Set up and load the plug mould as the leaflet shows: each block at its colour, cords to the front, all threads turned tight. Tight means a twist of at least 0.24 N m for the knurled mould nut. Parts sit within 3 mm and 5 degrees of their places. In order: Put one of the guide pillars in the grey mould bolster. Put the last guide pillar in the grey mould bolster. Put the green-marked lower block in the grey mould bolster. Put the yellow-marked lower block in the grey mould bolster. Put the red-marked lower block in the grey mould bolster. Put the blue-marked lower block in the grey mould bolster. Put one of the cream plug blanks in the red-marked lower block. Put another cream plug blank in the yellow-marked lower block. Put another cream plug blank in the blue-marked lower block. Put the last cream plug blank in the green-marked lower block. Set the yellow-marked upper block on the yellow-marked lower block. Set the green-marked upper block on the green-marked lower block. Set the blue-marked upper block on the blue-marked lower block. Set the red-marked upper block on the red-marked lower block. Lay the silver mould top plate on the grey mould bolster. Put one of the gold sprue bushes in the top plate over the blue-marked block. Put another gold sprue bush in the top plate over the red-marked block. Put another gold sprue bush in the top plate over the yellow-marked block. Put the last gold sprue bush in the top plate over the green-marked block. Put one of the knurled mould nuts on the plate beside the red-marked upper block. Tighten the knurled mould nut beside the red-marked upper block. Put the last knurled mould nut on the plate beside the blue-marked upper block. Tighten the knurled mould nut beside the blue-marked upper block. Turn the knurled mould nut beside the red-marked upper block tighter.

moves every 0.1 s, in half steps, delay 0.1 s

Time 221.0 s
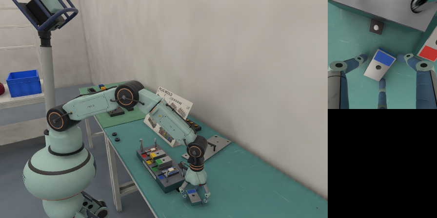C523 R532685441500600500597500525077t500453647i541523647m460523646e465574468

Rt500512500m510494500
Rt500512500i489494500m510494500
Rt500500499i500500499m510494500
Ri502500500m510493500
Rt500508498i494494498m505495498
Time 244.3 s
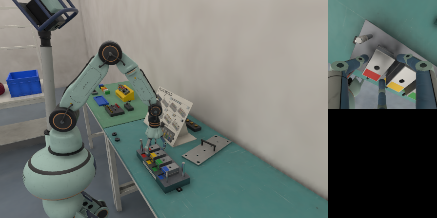C523 R483672516493600502549505413077t500456647i539522647m456524647e440537507

R500492500
R500476500
R500458500t500512500i490494500m509495500
R500446500m511494500
R514450498500488500500t500513500i490494500m511494500
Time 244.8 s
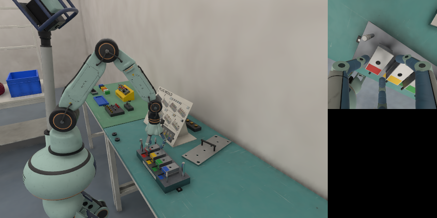C523 R483666516493600502549505413064t500462647i534520647m464520647e437534506

R536466493502470498500i490494500m511494500
R562484490502450498500t500506500i496497500m505497500
R586496485502430496500i496497500m505497500
R600500485502418496500t500505499i497498499m504498499
R602502483504414496500t500508497i491495496m510495496
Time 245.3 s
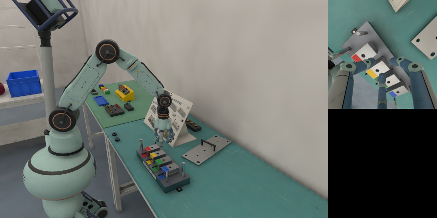C523 R499659513495600501582505444039t500473647i524514647m476514647e438535505

R602502483504414496500t500501500i499500500m501500500
R604502483502414494500t500498501
R604502483500414494500i503502502
R602504485500414496500
R596506485500418496500
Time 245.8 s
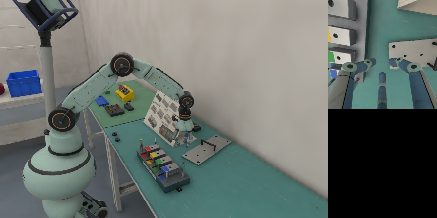C523 R527660509497600500598503522035t500474647i522513646m478513647e453550503

R590512485500424494500
R568518488500444496500
R538526493500468498500
R514524500500486498500
hold
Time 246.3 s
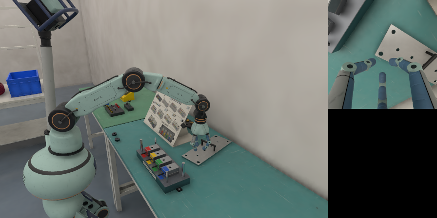C523 R545664506499600500574501568035t500474647i522513646m478513647e465568501

R500502500
hold
hold
B503502500
B513508500
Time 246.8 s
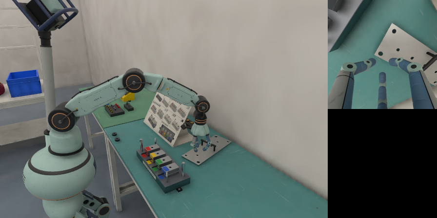C523 R545665506500600500573500568035t500474647i522513646m478513647e465568501

B526516500
B537523501
B545528501
R502502504 B547529500
B545527500
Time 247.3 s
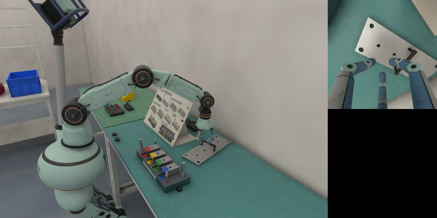C523 R556665524500600500573500568035t500474647i522513646m478513647e474568516

B538523501
B527516501
B514508500
hold
hold
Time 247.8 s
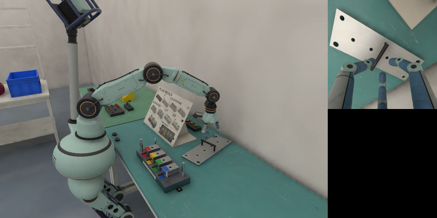C523 R565666540500600499573501568035t500474647i522513646m478513647e485568535

hold
hold
hold
hold
hold
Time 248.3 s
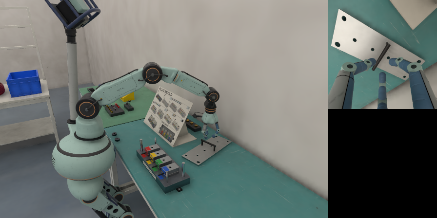C523 R565665539500600500573500568035t500474647i522513646m478513647e485568534

R500504500
R500508498
R502512498
R502512498
R500508498
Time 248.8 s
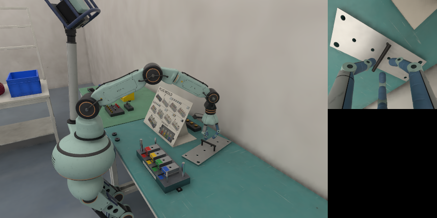C523 R565667539500600500573500568035t500474647i522513646m478513647e485570534

hold
hold
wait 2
R502510500
R502520500
R500534500502500500500
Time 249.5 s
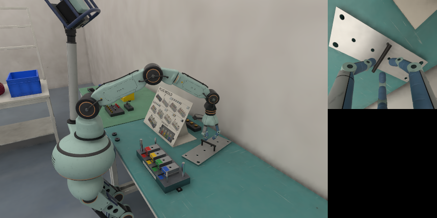C523 R565669539500600500573500568035t500474647i522513646m478513647e486570534

R500544500
R500538500
R500528500
R500512500
hold
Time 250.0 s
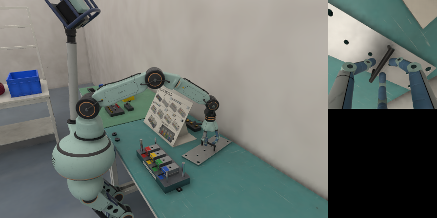C523 R565678539500600501573500568035t500474647i522513646m478513647e488575534

R500500500t500506500i496498500m505497500
hold
Rt500506500i496498500
Rt500506500i496498500m505497500
Rt500506500i496498500m505497500
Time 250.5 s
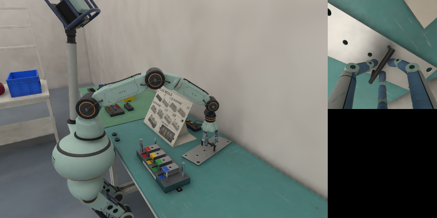C523 R565678539500600501573500568026t500480647i519511646m482511647e488575534

Rt500506500i496497500m505497500
Rt500501500i496497500m505497500
Rt500500499i496497500m505497500
Ri496498500m505497500
Ri495498500m506497499
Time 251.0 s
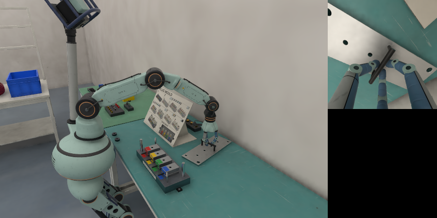C523 R565678539500600501573500568014t500484647i514508647m488507647e488575534

Ri495497500m506496499
Ri495497500m506496499
Ri495497499
Ri495496499
Rt500511495i487492492m513491491
